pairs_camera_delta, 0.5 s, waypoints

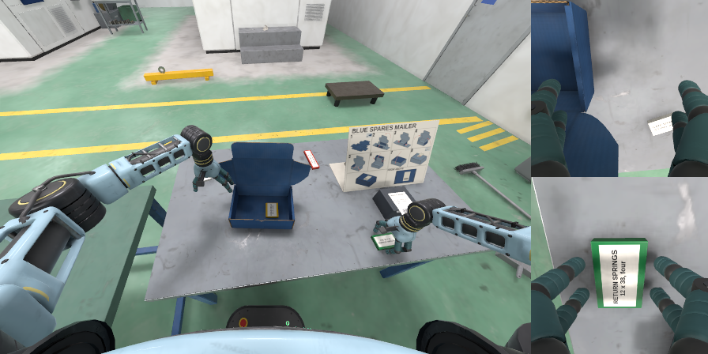R 468 241 682, 0 65 76, -16 -75 64, 67, tips 19 -41 131, 19 42 131, -19 42 131, -19 -42 131. L -200 33 683, 0 64 77, -100 -2 2, 112, tips 19 66 131, 19 -66 131, -19 -66 131, -19 67 131. Base. Head 0 50. Camera 705, 0 -64 -77

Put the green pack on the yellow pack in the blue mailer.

R: position x=+1 y=+6 z=+7 rotation rx=+0.2 ry=+0.0 rz=-0.2 grip=-16 thumb thumb_x=+0 thumb_y=+9 thumb_z=+0 index index_x=+0 index_y=-8 index_z=+0 middle middle_x=+0 middle_y=-9 middle_z=+0 ring ring_x=+0 ring_y=+8 ring_z=+0 | L: position x=+0 y=+0 z=+0 rotation rx=+0.0 ry=+0.1 rz=+0.0 thumb thumb_x=+0 thumb_y=+0 thumb_z=+0 index index_x=+0 index_y=+0 index_z=+0 middle middle_x=+0 middle_y=+0 middle_z=+0 ring ring_x=+0 ring_y=+0 ring_z=+0 | base forward=+0 left=+0 turn_left=+0.0
